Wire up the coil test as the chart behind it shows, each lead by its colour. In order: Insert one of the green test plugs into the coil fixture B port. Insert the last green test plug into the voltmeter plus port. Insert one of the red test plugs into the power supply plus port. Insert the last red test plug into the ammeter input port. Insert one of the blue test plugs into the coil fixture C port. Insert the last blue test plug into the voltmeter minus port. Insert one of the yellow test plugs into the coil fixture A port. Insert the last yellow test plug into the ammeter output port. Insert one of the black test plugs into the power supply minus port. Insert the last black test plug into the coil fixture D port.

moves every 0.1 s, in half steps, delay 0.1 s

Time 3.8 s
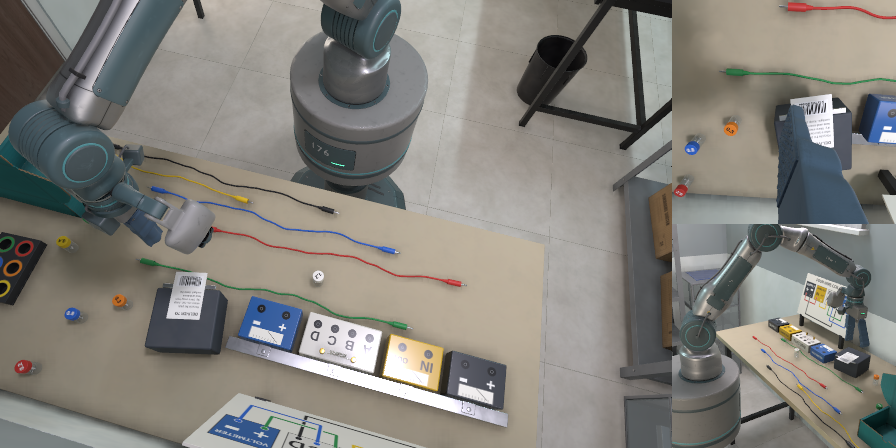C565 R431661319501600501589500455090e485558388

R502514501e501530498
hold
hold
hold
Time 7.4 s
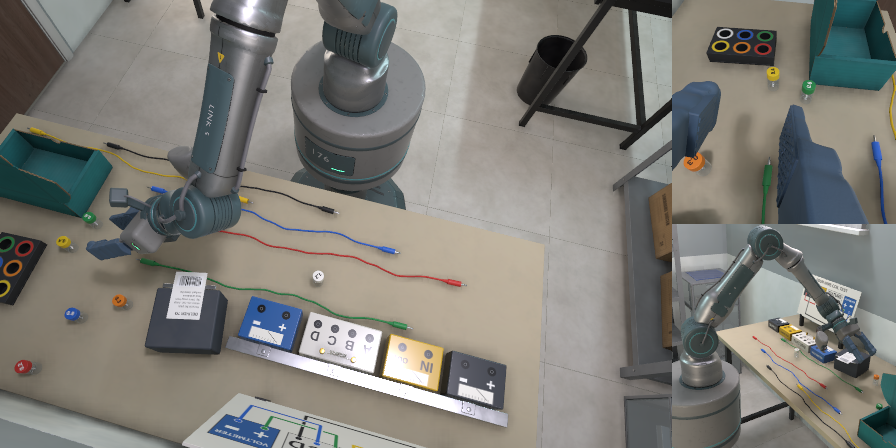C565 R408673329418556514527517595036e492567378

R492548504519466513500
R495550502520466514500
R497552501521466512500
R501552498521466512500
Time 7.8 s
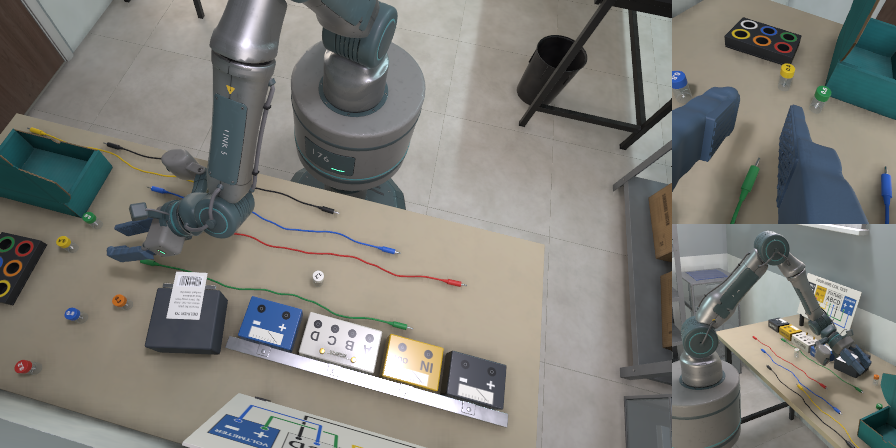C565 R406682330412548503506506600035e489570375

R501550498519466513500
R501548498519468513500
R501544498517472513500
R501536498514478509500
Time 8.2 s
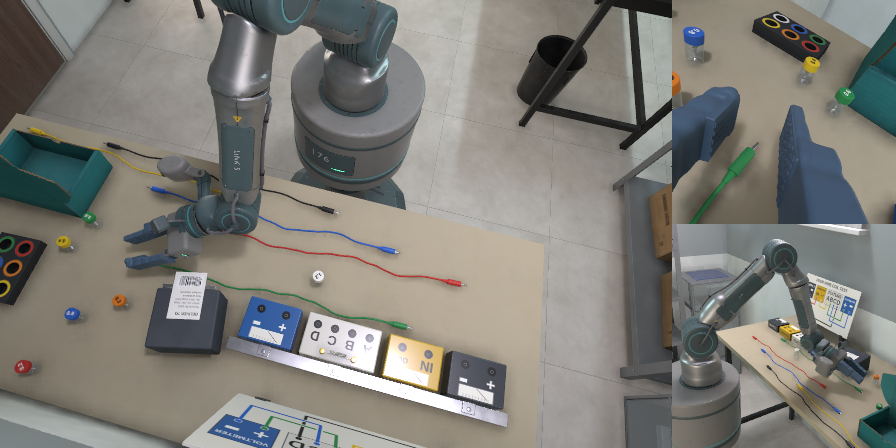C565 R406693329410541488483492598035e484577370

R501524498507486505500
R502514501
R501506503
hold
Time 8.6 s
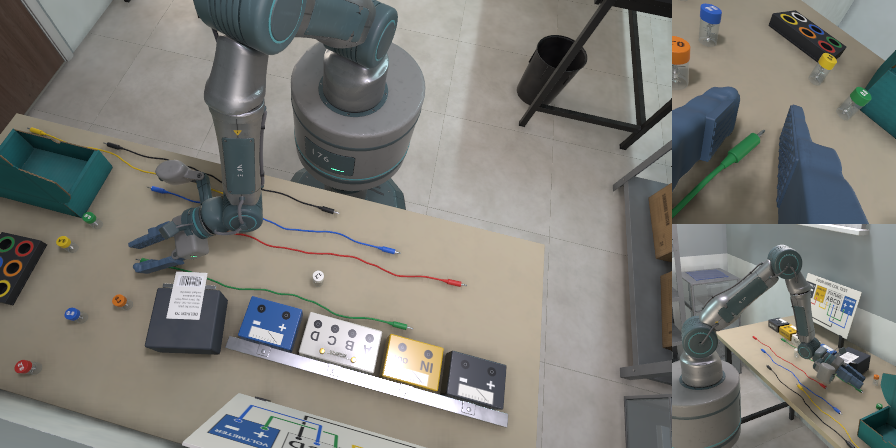C565 R406698329410539482475487596035e481582367

hold
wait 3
R503494503
hold
hold
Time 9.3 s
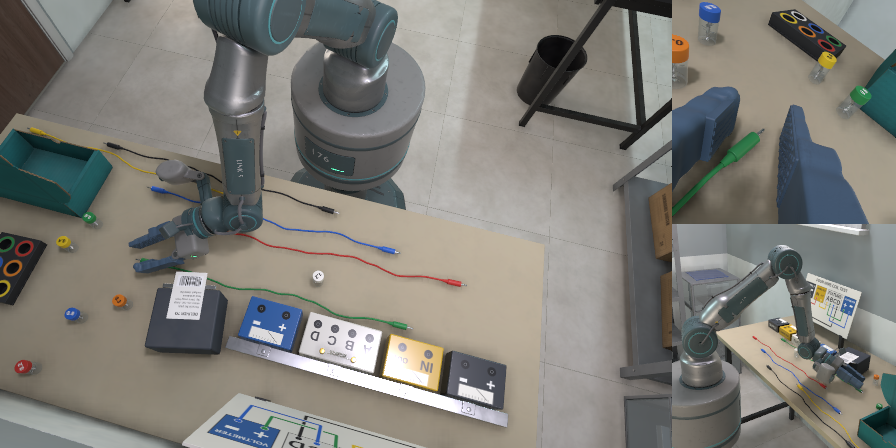C565 R406697329410539482476487596035e481582367

hold
R502498501500500500491
R503500499
R503504497500502500500
R504506495
R505504493499502502500
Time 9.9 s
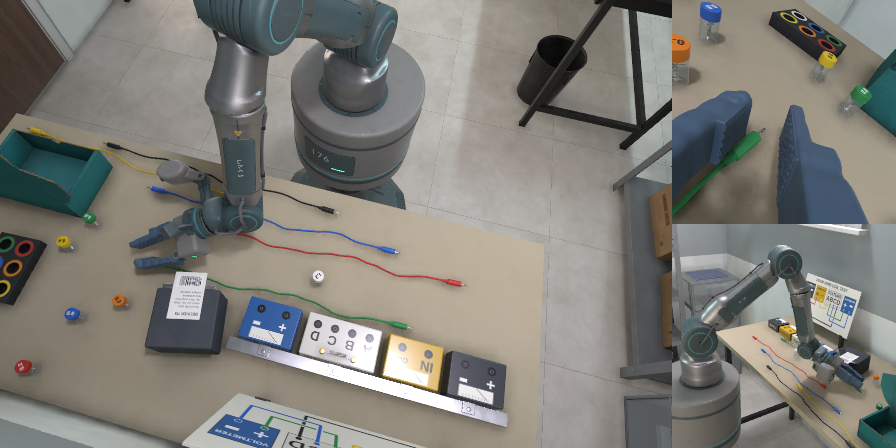C565 R406698329410539483476487596026e481582366

R504504495499502502500
R504506495
R504506495500502500500
R506504496
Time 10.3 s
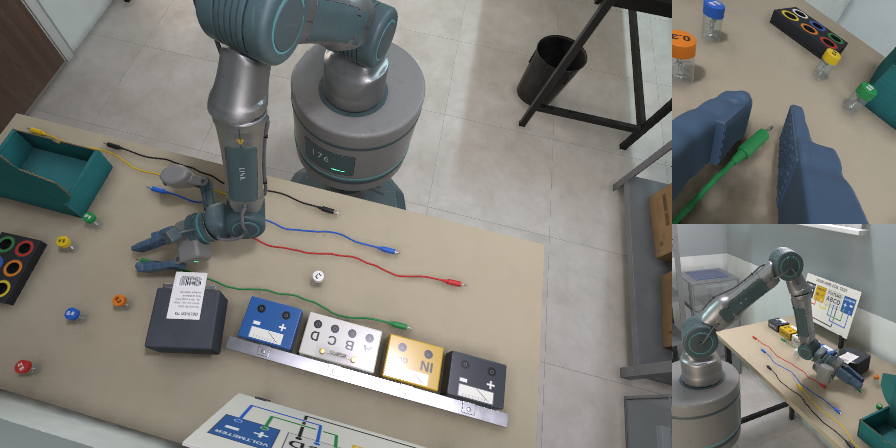C565 R407700327409539484478487597026e481585364

R506504496500502500500
R503506497
R503508497
R503508499
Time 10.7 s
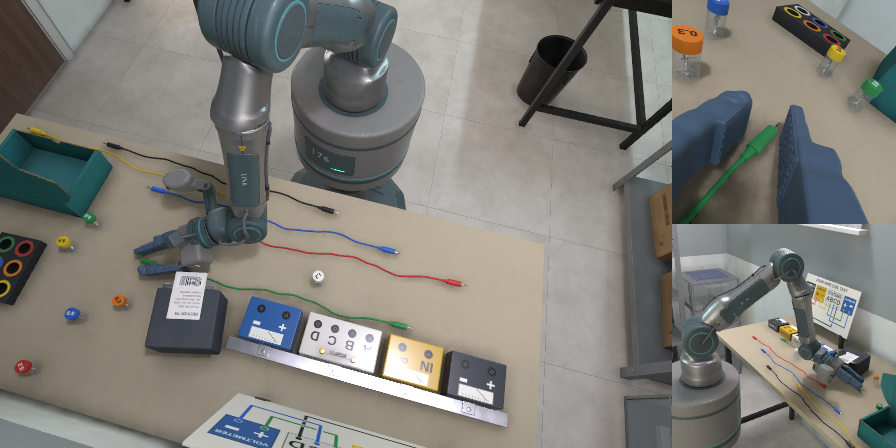C565 R408701326409539485479487597026e481586362

R502508501
R499510502
R499510502
R501498503
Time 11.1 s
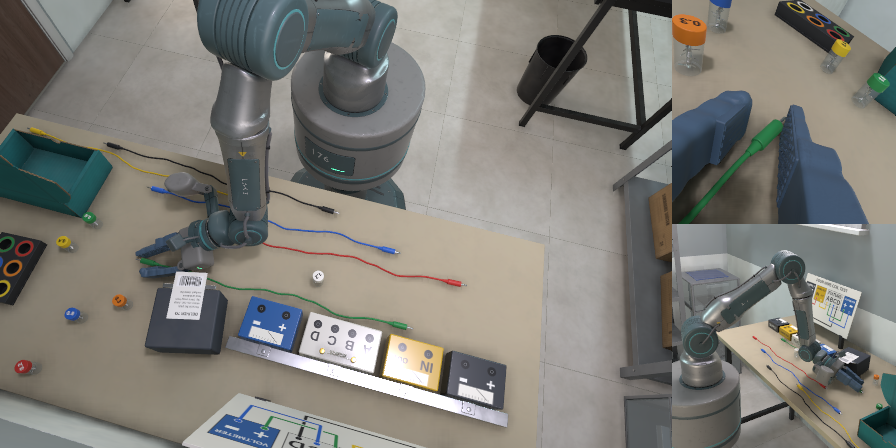C565 R408703326409538485479487597026e481588361

hold
hold
hold
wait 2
R501500498502500501491
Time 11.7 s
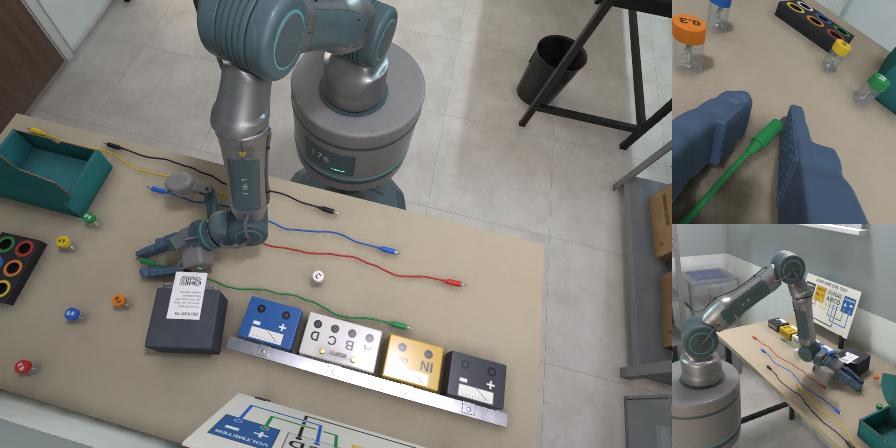C565 R408703326409539485479487597026e481587361

R502504494502500501487
R501506496
R503504499500500500493
hold
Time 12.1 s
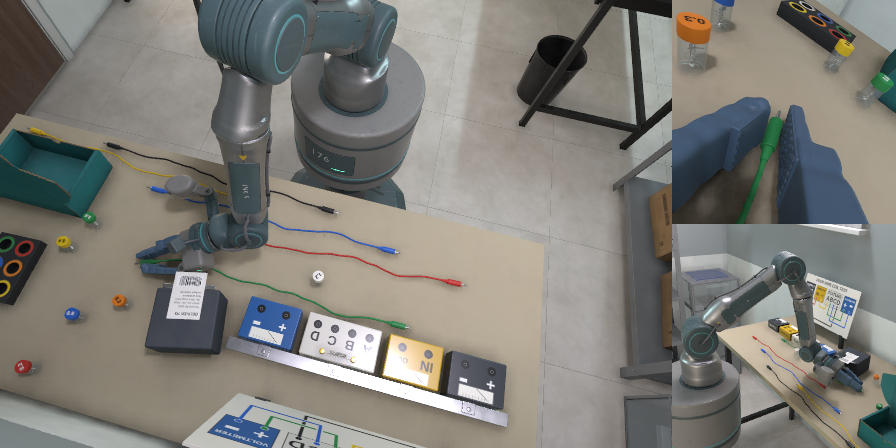C565 R408704325409538486479486597011e481588361

hold
hold
R502502501500500500496
hold
hold
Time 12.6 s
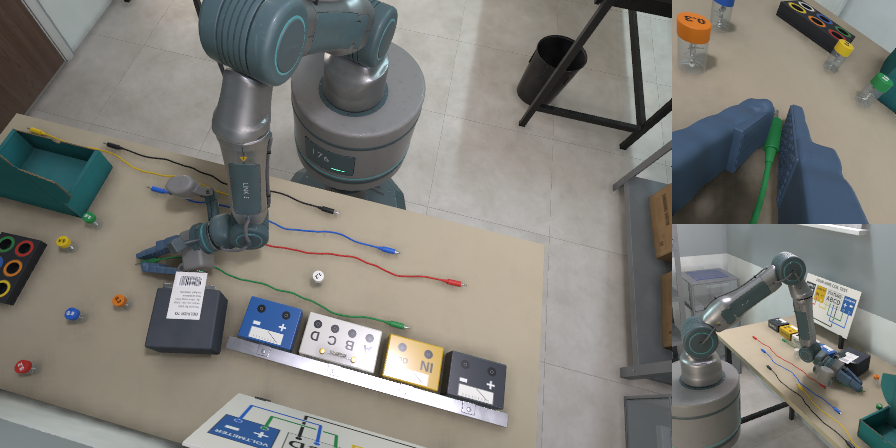C565 R408704325408538486479486597010e481589360

R503480514
R506452524
R519406524
R534374512
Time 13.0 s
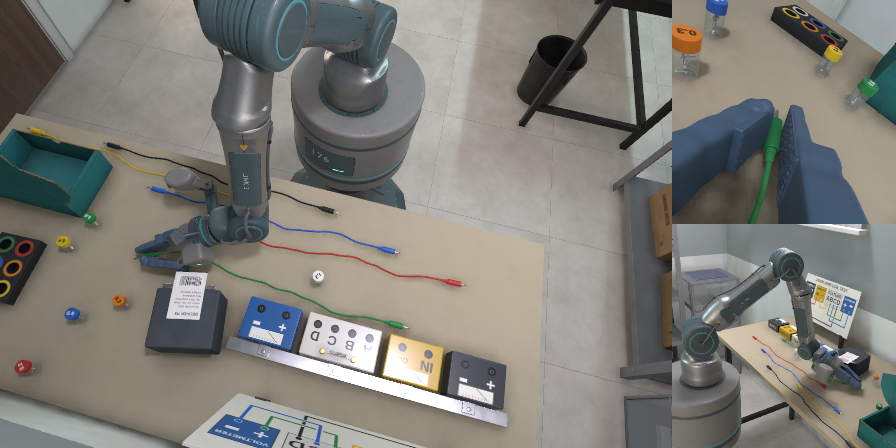C565 R409698328409538485479486597010e482585363

R557360489
R570362470
R580366455
R580368450498502499500
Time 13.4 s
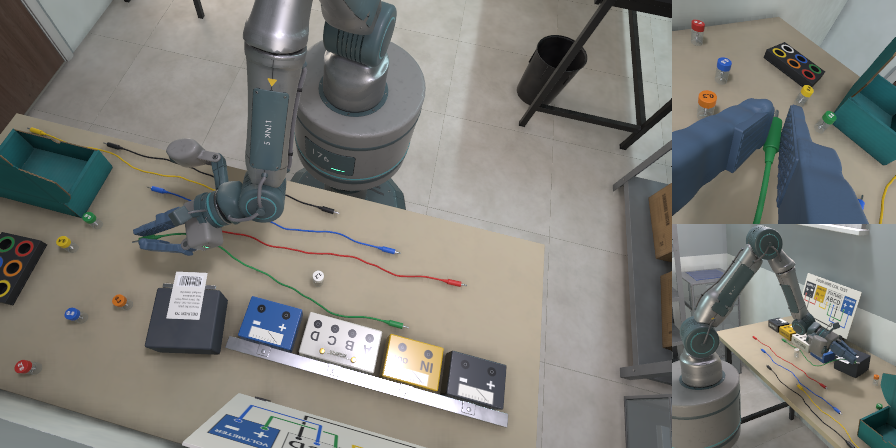C565 R422668324409538486479486597010e500563380

R582368449493508495500
R582370449486514491500
R582372451480520486500
R581372453476526483500
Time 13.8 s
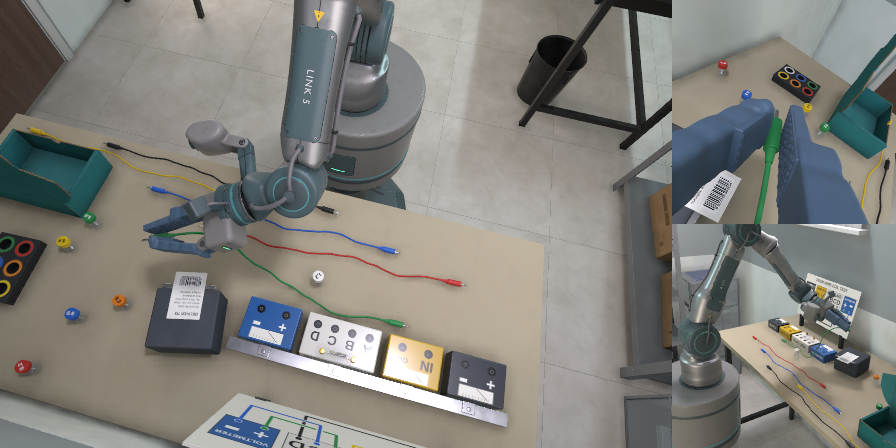C565 R439643313410543490487495599010e512554392

R583372458475528480500
R589374467473528480500
R598384495473528480500
R607396528473528480500
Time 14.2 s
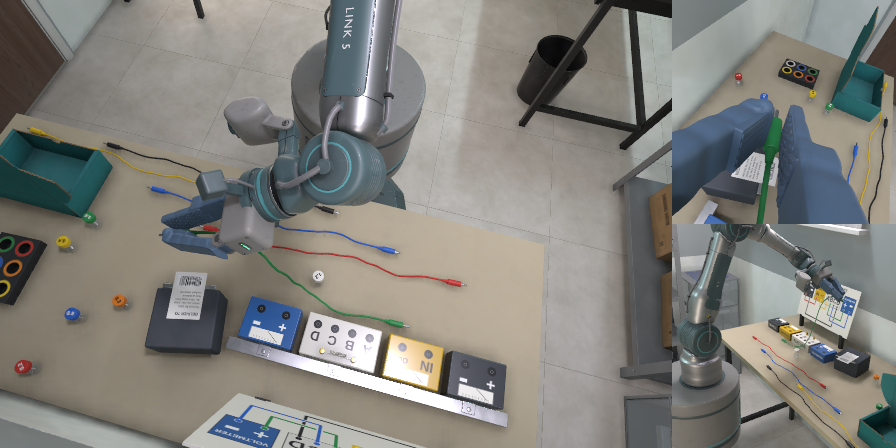C565 R454621307415553498504511599010e517552396

R611418568475528480500
R609440597475530480500
R607456616475530480500
R602464623476530478500
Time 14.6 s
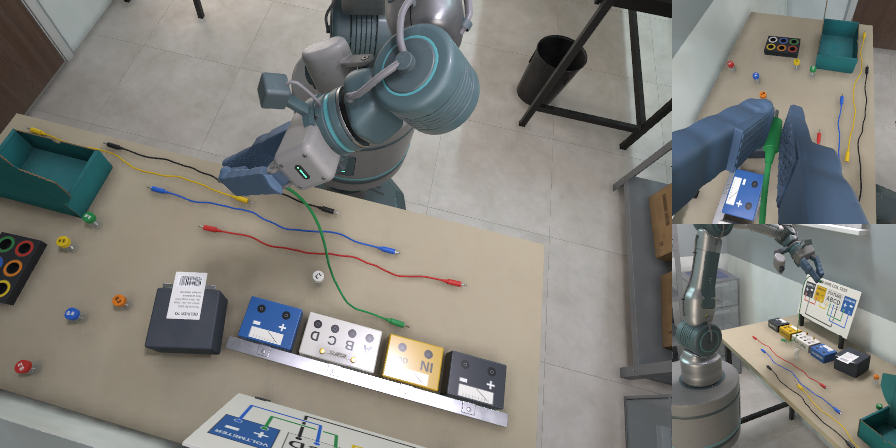C565 R476606321423564503525526593010e522548410

R604466623476530478500
R605468621476532478500
R610472617476532478500
R615484604476530478500
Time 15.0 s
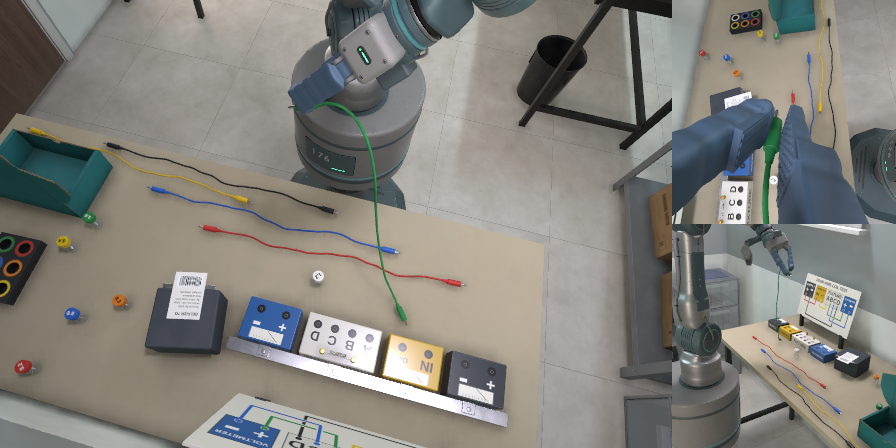C565 R500599348434575505549538578010e521545437

R622518557477530477500
R625556503479530477500
R614586450479530477500
R601598422476530478500
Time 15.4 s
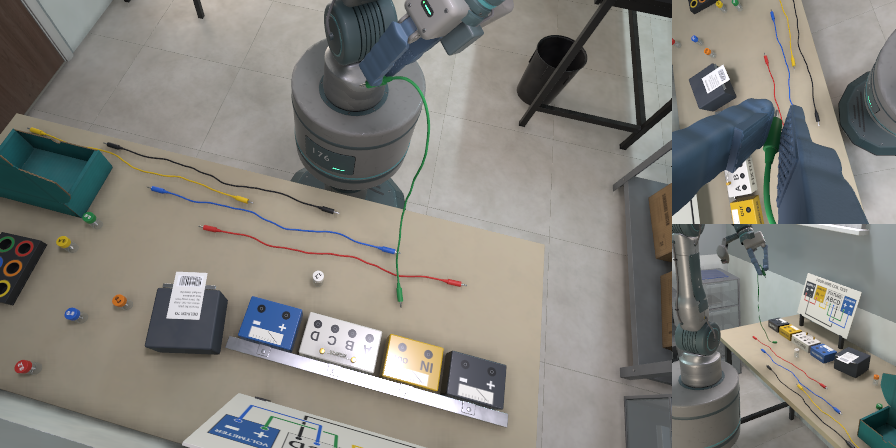C565 R522605353445583503566541563010e519545440

R591602410474530478500
R588602406474528478500
R586602406472528477500
R586602404472528479500
